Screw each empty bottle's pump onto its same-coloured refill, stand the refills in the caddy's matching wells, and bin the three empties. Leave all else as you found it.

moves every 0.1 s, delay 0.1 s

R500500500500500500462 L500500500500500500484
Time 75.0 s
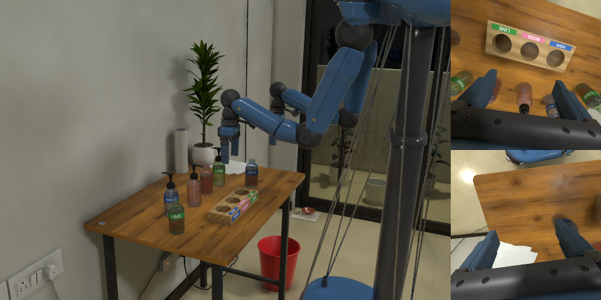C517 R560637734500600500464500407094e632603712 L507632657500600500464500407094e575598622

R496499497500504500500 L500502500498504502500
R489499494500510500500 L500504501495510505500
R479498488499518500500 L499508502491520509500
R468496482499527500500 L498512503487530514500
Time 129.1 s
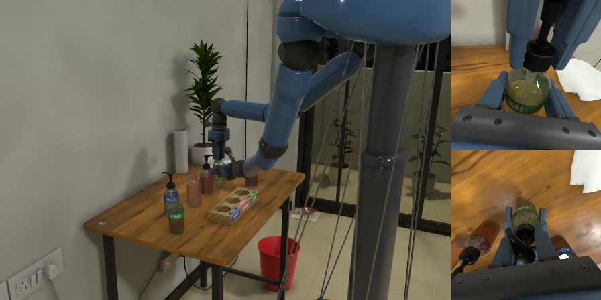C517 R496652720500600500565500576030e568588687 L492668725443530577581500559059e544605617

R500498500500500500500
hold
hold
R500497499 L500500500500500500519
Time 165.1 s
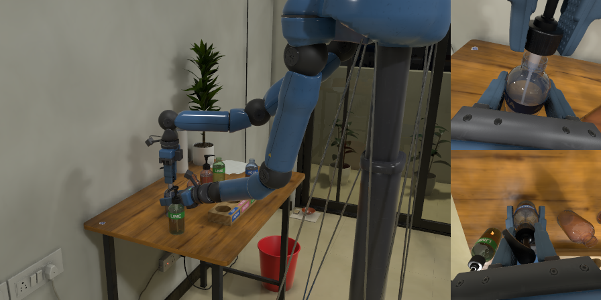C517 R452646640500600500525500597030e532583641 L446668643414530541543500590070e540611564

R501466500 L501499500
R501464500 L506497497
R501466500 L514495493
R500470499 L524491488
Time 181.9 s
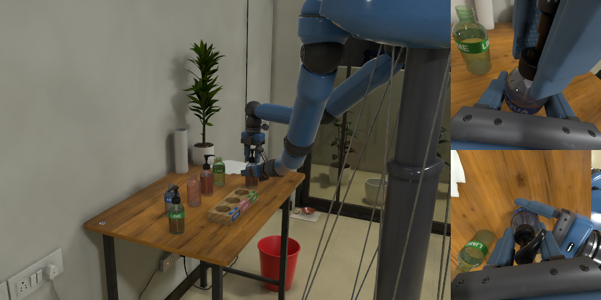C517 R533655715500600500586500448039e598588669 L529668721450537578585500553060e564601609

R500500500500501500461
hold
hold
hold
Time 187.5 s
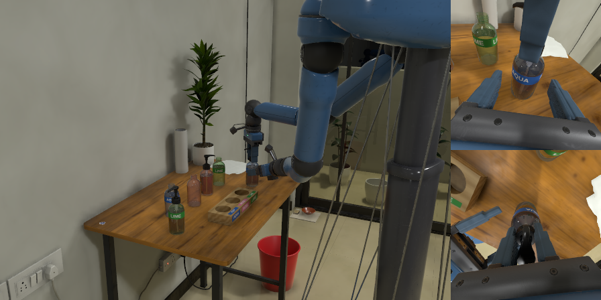C517 R532650714500600500464500593030e598588669 L538661706451537578584499554078e568611585

R492471489500490500500 L499497479505489490500
R486478478500482500500 L495497467508480481500
R481487468500474500500 L494497453511472473500
R478490463500470500500 L493497445512467469500
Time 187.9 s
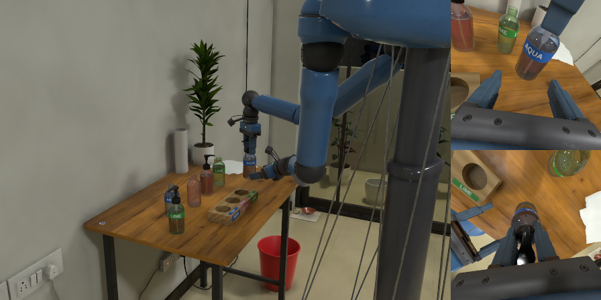C517 R527641706500600500441500581030e595588665 L537660691441544568562471573078e569613574

R477489462499470500500 L493497442513466468500
R477488461499470500500 L495498442512465468500
R478488460500469500500 L496498441511464468500
R480488460500469500500 L498497441510463470500
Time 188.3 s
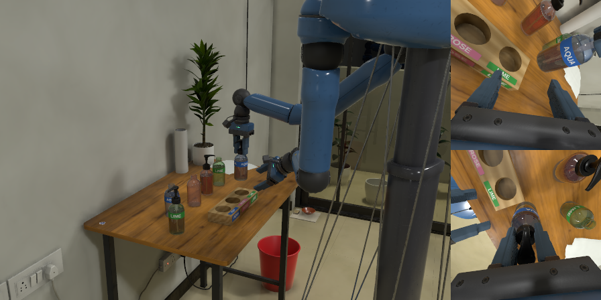C517 R517637688500600500411500545030e590587657 L535659666438564545497441581078e568614560

R480488459500469500500 L500497440509462471500
R480489457499468500500 L501496440508461471500
R481491456499468500500 L503494439507460472500
R483495455500468500500 L505492439506458474500
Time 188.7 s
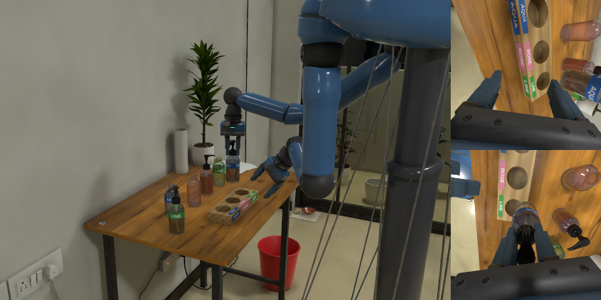C517 R509633672501600500400501503030e586585652 L535657643449582525439445557078e569614550

R485499454500469500500 L507491440505458475500
R487504454500469500500 L509490441504457476500
R489509454500469500500 L511489442503456477500
R491514456499470500500 L513489445501456479500
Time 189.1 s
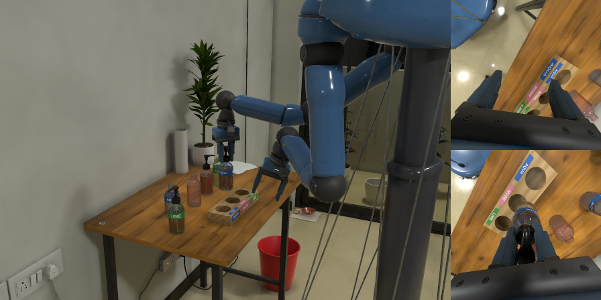C517 R503634652501600501410501456030e582583642 L539653617474596507404474500078e574611538

R493517459499472500500 L514489449500458481500
R496516468500478501500 L512491462499467486500
R499512479500485501500 L509494475499477490500
R500506490500493500500 L504497488499487495500
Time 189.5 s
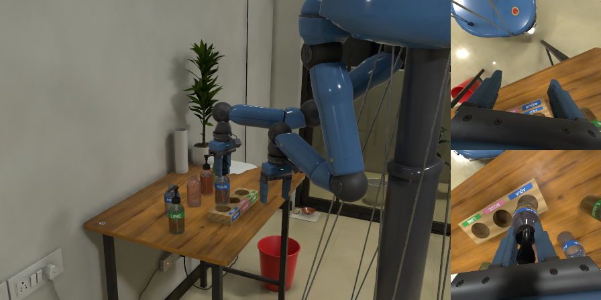C517 R500641635500600501433501426030e580581634 L545649598497600500414498449078e586607531

R500501497499498500500 L501499497
hold
R500499501500500500500
R500499500
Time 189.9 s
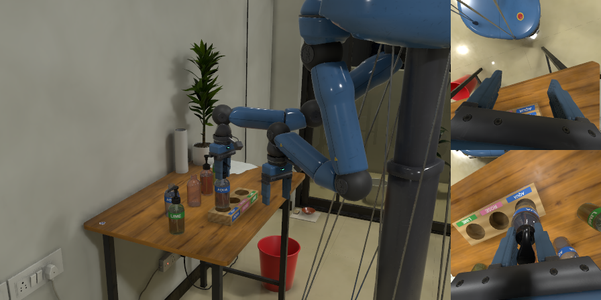C517 R500642634500600500436500423030e580581633 L545648596500600500418500442078e589606531

hold
hold
hold
R501500500
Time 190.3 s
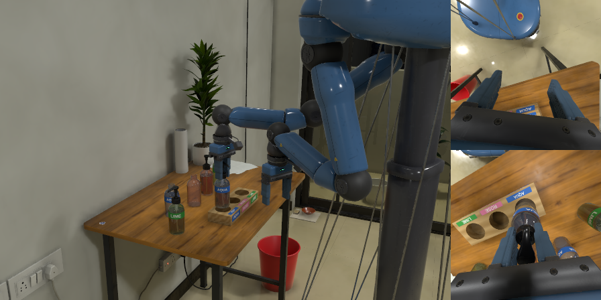C517 R500642634500600500436500423030e580581633 L545648596500600500418500442078e589606531

R502503499
R502506498
R502508498
R502511499
